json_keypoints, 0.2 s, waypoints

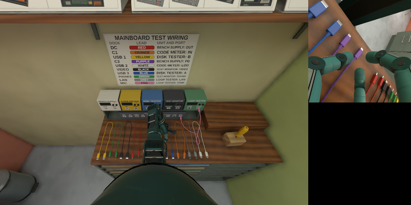R 391 -24 62, -72 16 -68, -21 88 43, 25, tips 0 -21 152, 18 10 152, -18 10 153. Base. Head 0 50. Camera 107 1 837, 64 0 -77, 0 -100 0
{"arm": {"points": [477.0, -42.9, 143.3, 395.2, -43.8, 52.6, 385.9, -4.2, 71.8], "thumb": [0.0, -20.9, 152.3], "index": [17.7, 10.2, 152.5], "middle": [-18.2, 10.5, 152.8]}, "base": [0.0, 0.0, 0.000], "head": [0.001, 0.873]}

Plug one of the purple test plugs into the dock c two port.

{"arm": {"points": [461.3, -31.5, 128.1, 373.2, -43.3, 44.5, 362.6, -3.0, 62.2], "thumb": [0.0, -21.0, 152.3], "index": [17.7, 10.1, 152.5], "middle": [-18.3, 10.8, 152.9]}, "head": [0.000, 0.871]}
